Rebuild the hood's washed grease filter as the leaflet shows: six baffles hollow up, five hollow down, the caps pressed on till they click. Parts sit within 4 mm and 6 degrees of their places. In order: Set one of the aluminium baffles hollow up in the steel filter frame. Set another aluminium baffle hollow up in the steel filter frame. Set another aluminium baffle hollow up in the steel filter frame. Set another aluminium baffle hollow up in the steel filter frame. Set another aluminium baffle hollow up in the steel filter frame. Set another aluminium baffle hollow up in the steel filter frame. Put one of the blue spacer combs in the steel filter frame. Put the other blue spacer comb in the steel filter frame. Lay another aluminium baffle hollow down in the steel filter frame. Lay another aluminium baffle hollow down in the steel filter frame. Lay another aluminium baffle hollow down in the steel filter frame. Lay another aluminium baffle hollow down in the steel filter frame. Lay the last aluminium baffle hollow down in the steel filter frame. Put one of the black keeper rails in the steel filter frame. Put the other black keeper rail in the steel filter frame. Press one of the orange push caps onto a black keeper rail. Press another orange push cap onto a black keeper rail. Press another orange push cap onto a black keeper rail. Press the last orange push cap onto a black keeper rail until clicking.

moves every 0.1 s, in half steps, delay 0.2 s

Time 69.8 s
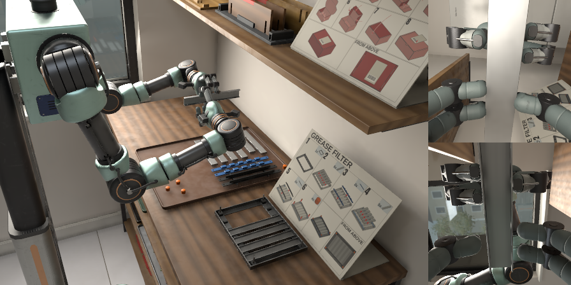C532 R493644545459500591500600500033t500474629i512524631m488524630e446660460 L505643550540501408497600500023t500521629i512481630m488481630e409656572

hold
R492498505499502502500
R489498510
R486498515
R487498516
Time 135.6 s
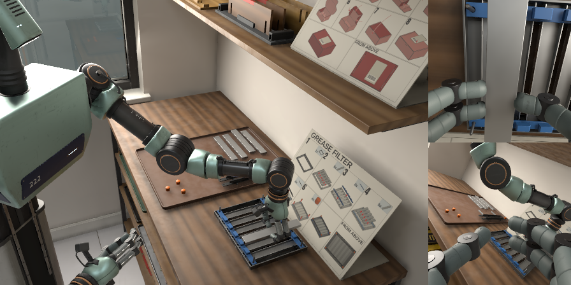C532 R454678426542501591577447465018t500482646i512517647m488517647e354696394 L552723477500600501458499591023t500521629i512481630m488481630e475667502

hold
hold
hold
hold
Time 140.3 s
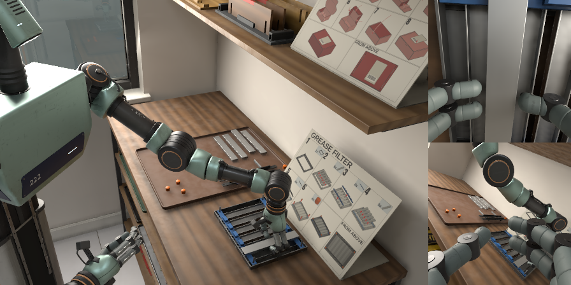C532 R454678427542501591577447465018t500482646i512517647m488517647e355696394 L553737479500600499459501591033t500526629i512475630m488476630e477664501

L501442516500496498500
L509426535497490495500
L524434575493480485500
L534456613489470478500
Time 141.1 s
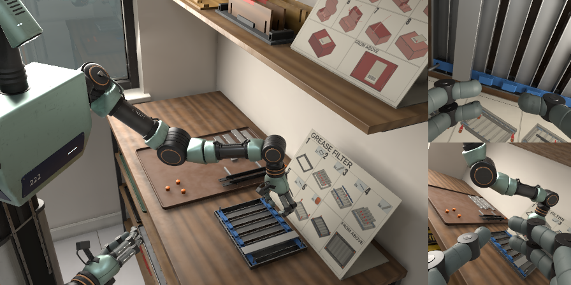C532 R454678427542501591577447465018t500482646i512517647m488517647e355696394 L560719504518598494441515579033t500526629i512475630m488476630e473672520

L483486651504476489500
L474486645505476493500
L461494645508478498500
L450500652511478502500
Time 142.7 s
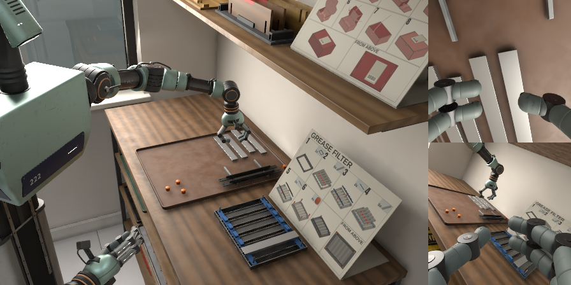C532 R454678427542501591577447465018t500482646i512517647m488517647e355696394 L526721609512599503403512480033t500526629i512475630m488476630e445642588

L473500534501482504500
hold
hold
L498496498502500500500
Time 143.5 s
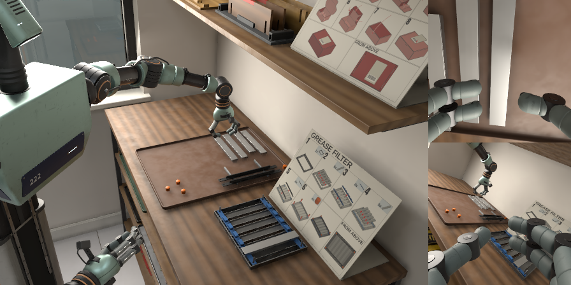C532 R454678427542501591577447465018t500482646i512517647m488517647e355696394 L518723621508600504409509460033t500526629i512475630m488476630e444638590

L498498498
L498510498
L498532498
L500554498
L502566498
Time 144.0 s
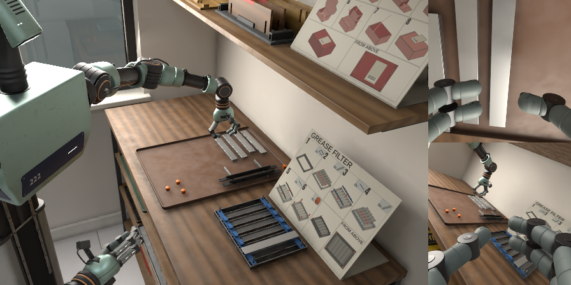C532 R454678427542501591577447465018t500482646i512517647m488517647e355696394 L518725621508600504409509460033t500526629i512475630m488476630e444639589

L502558498500500500500
L500540498
L495520497
L489508496500500500500
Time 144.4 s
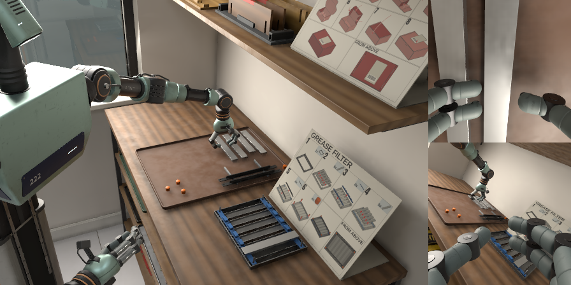C532 R454678427542502591577447465018t500482646i512517647m488517647e355696394 L518737621508600503409508460033t500526629i512475630m488476630e448652582

R496498499 L482502494
L478498492498500502500
L480500494497500507500
L489502498496500511500
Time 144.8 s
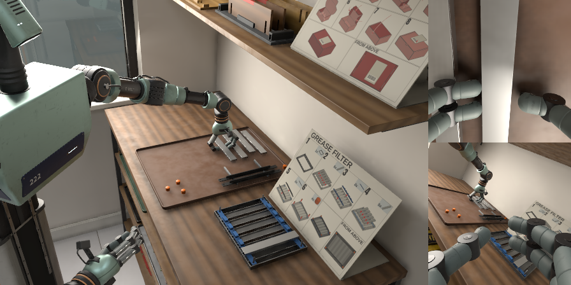C532 R454678427542501591577447465018t500482646i512517647m488517647e355696394 L516740620507600503409508460033t500526629i512475630m488476630e447654582

L495504495494500511500
L498502492
L497500495t500500501
Li500500501m500499501
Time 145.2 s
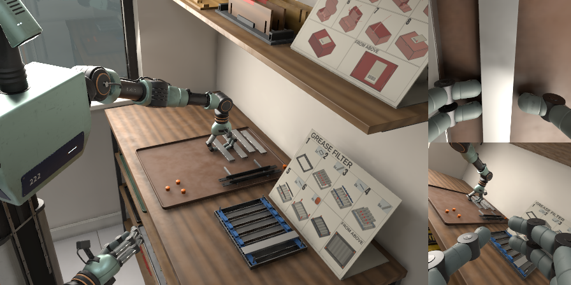C532 R454678427542501591577447465018t500482646i512517647m488517647e355696394 L515741619500600500408500460033t500526629i512476630m488476630e451655578

hold
hold
Lt500495500i500505500m500504500
hold
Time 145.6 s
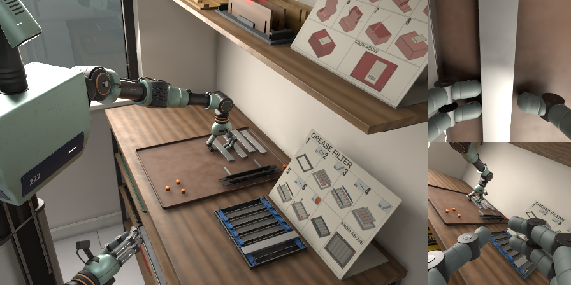C532 R454678427542501591577447465018t500482646i512517647m488517647e355696394 L514740619500600500408500460033t500525629i512475630m488476630e451655579

Li500505500m500505500
Lt500502500i500500501m500504500
Lt500501500i500501500m500500501
Lt500498499i500502499m500501499
Lt500494497i500504498m500503498
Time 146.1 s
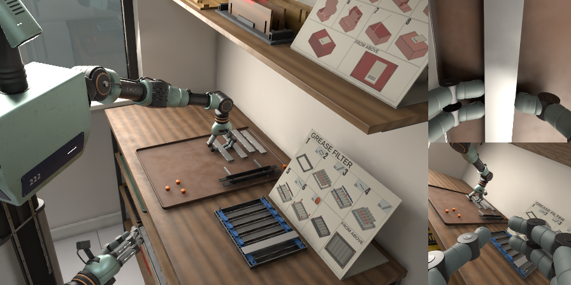C532 R454678427542501591577447465018t500482646i512517647m488517647e355696394 L514741619500600500408500460026t500523629i512479630m488480630e451655579

Lt500494497i500505498m500504498
Lt500494498i500506499m500505499
hold
Lt500494498
Lm500505499
Li500506498m500506498
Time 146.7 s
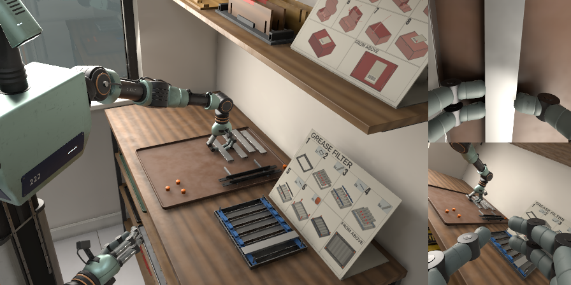C532 R454678427542501591577447465018t500482646i512517647m488517647e355696394 L514741619500600500408500460023t500521629i512481630m488481630e451655579

hold
L496498499
L496496499
L498482500
L498460500
L499436496500502500500
L503418485500506500500
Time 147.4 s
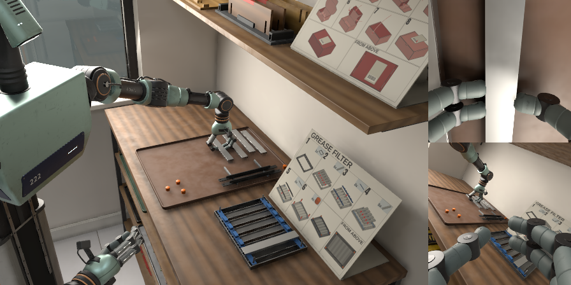C532 R454678427542501591577447465018t500482646i512517647m488517647e355696394 L515739619500600500408500460023t500521629i512481630m488481630e450655579

L517422455497518497500
L535444417495534495500
L549462383494548493500
L556468368496556489500
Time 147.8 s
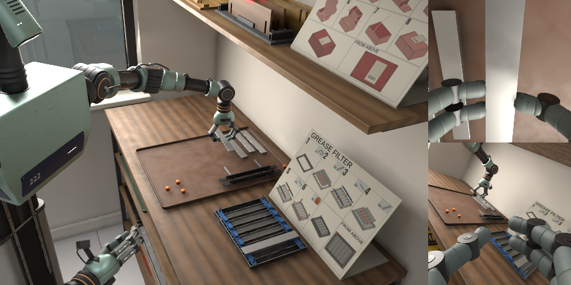C532 R454678427542501591577447465018t500482646i512517647m488517647e355696394 L517724613501600499405501468023t500521629i512481630m488481630e445643588

L550464362497558486500
L542460362501560484500
L531456367507566484500
L519460377513572485500
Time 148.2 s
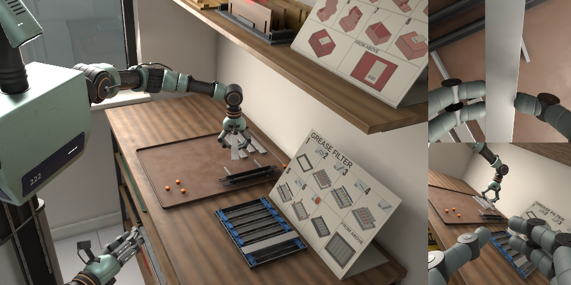C532 R454678427542501591577447465018t500482646i512517647m488517647e355696394 L529718586508600496401508508023t500521629i512481630m488481630e446643588

L514462391523578485500
L512468412531578483500
L520478420529566484500
L536490409519554482500
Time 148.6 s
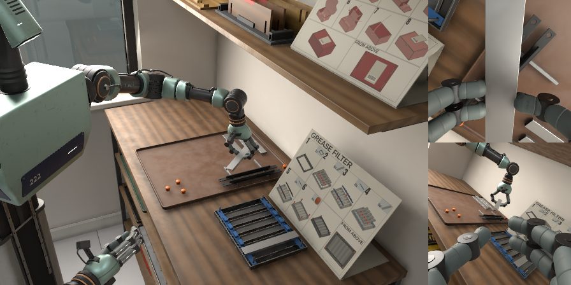C532 R454678427542501591577447465018t500482646i512517647m488517647e355696394 L534709560520598504424513564023t500521629i512481630m488481630e447651584

L547502394503538485500
L546512382490524492500
L542518368483516497500
L533516358480514500500
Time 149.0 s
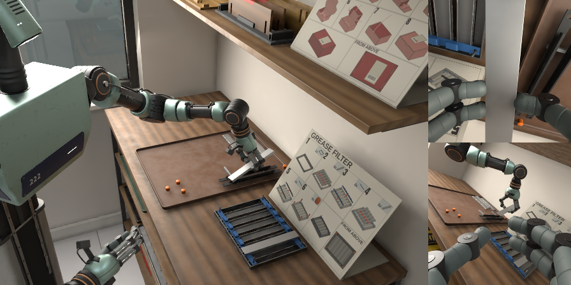C532 R454678427542502591577447465018t500482646i512517647m488517647e355696394 L542709542530595502447515584023t500521629i512481630m488481630e450666571

L525522356481514506500
L516534366487514515500
L507546370492516520500
L496548376494518522500
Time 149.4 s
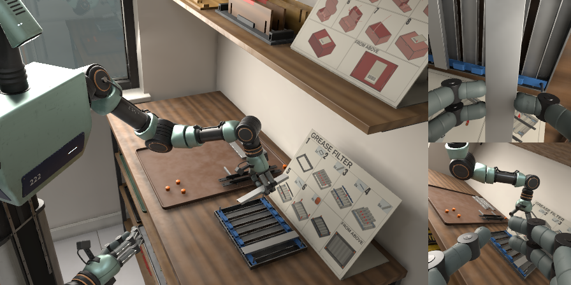C532 R454678427542501591577447465018t500482646i512517647m488517647e355696394 L549714512526596486456524586023t500521629i512481630m488481630e459678546

L491552400496516519500
L492554442499510513500
L493550475
L495538495
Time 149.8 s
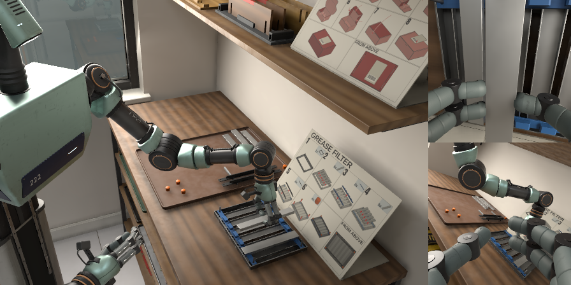C532 R454678426542501591577447465018t500482646i512517647m488517647e355696394 L549727488509598481463521590023t500521629i512481630m488481630e466679519

L498524502
hold
L498500500
hold
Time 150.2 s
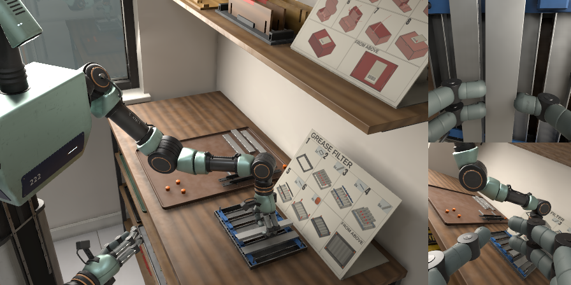C532 R454678427542501591577447465018t500482646i512517647m488517647e355696394 L548733488508598481463521591023t500521629i512481630m488481630e466679518

hold
L498500500
L500502500498498500500
L500506500
L500508500
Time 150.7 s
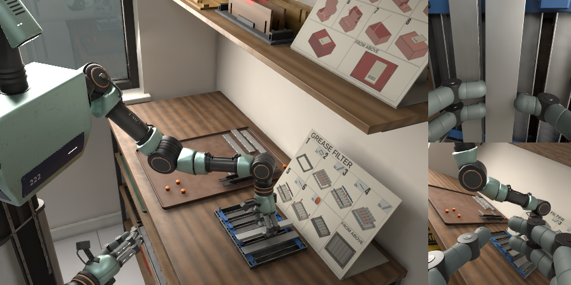C532 R454678427542501591577447465018t500482646i512517647m488517647e355696394 L548733487508598481463521591023t500521629i512481630m488481630e466679518

L498510498
L498510498
hold
L498500500
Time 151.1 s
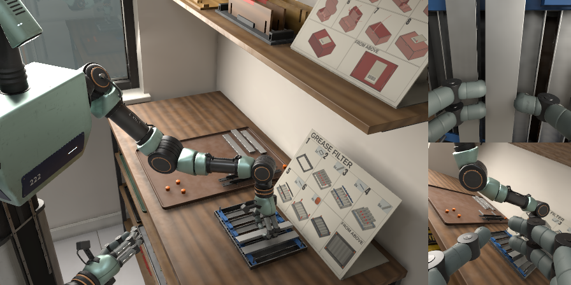C532 R454678427542501591577447465018t500482646i512517647m488517647e355696394 L548735487508598480462522590023t500521629i512481630m488481630e466679518

hold
hold
Lt500497499i500503499m500503499
Lt500501500i500501500m500501500
Lt500501500i500499500m500499500
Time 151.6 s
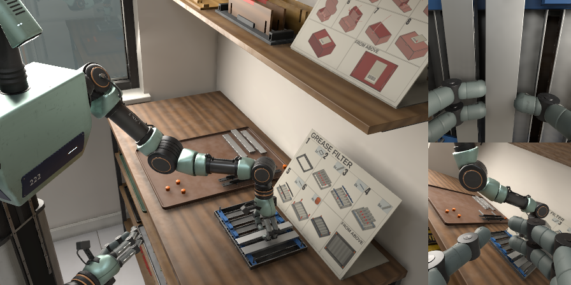C532 R454678427542501591577447465018t500482646i512517647m488517647e355696394 L549736487508598480462522590024t500521629i512481630m488481630e466679518

Lt500502500i500497500m500497500
Lt500503500i500496500m500496500
hold
Lt500501500m500497500
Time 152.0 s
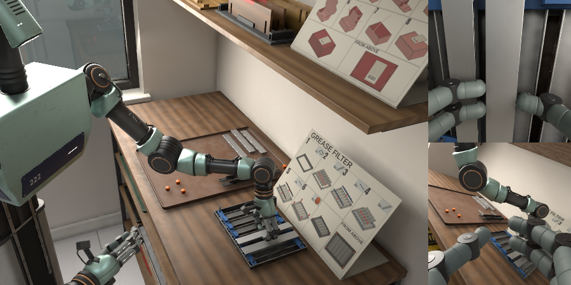C532 R454678427542501591577447465018t500482646i512517647m488517647e355696394 L548736487508598480462522590028t500524629i512479631m488479630e466679518

Li500499500
Li500499500
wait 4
L498496500
L498488500
L498476500
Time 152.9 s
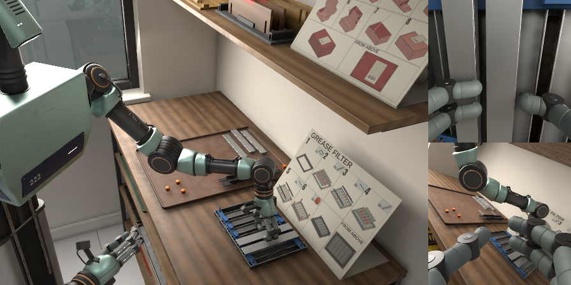C532 R454678427542501591577447465018t500482646i512517647m488517647e355696394 L548736487508598480462522590033t500525629i512476631m488476630e466679518

L500458508500496500500
L503436522500492500500
L509430553499480496500
L516442597497466495500
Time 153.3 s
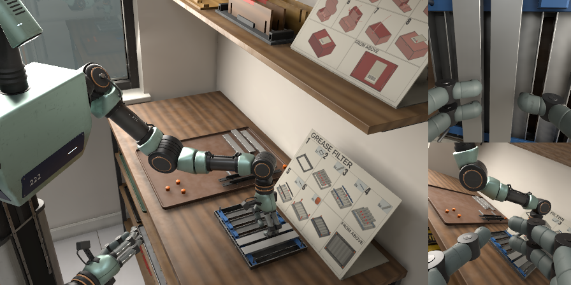C532 R454678427542501591577447465018t500482646i512517647m488517647e355696394 L549730488509598480460521589033t500525629i512476631m488476630e466679518

L515462630497456495500
L508476642499454496500
L498482646502452498500
L490484643502454502500
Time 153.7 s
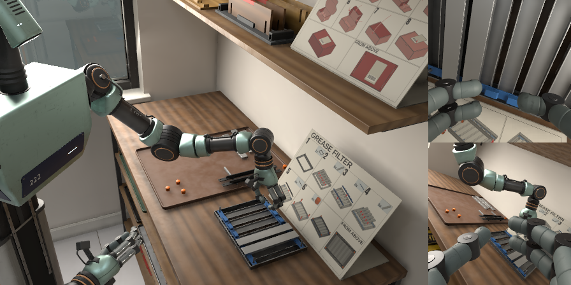C532 R454678427542501591577447465018t500482646i512517647m488517647e355696394 L552719513518597483437524574033t500525629i512476631m488476630e465677539

L480488645505454503500
L470494647507452505500
L461498643508452509500
L453500643508452510500
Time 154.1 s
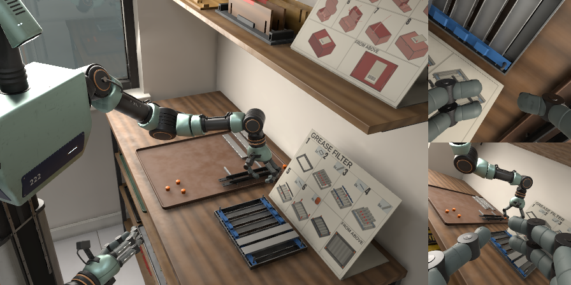C532 R454678427542501591577447465018t500482646i512517647m488517647e355696394 L550717540521598492418522552033t500525629i512476631m488476630e461672555

L447500644508450510500
L442502639507448513500
L437502634505442513500
L430506631505434513500
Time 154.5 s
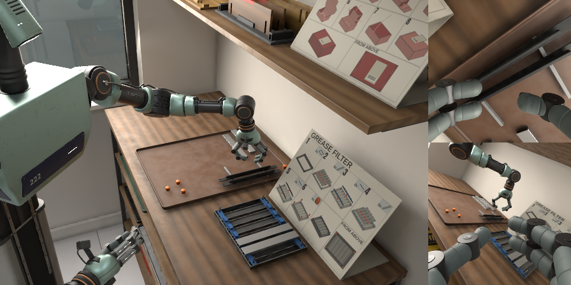C532 R454678427542501591577447465018t500482646i512517647m488517647e355696394 L540718571514599504403513520033t500525629i512476631m488476630e453661573

L433512617499428513500
L445516596491420508500
L459518568486424503500
L472514541488442501500
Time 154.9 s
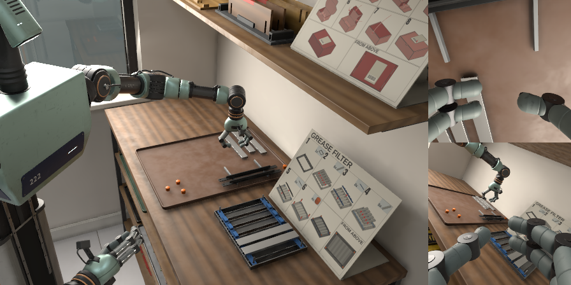C532 R454678427542501591577447465018t500482646i512517647m488517647e355696394 L526720598501600507404504471033t500525629i512476631m488476630e448649584

L482508522492462500500
L491502508
L496498501500496500500
hold
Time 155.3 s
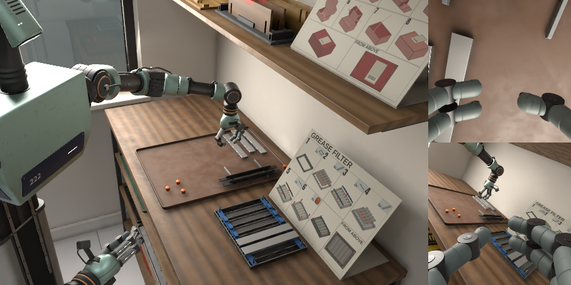C532 R454678427542501591577447465018t500482646i512517647m488517647e355696394 L522723606500600500422500438033t500525629i512476631m488476630e447646585

hold
B498502498
B491507494
B482515488
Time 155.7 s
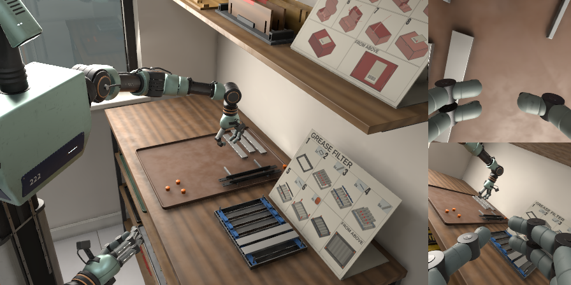C532 R454678427542501591577447465018t500482646i512517647m488517647e355696394 L522723606499600500422499437033t500525629i512476631m488476630e447647585

B472524481
B465532476
B458538471
B453542468
